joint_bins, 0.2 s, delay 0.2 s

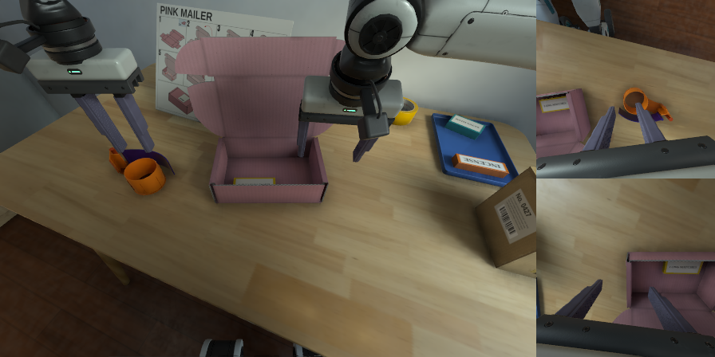R joints 104 33 -91 110 86 -92 85, 474 -123 119, 29 -6 -96, 15 99 -2, 99. L joints 128 45 -123 95 115 -84 41, 476 265 136, 0 0 -100, 0 100 0, 44. Torso joints 209. Base. Head 0 50. Camera 147 0 424, 64 0 -77, 0 -100 0

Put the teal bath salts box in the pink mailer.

127 156 128 132 119 127 115 198 128 128 128 128 128 128 128 88 128 128 128 128 128 128
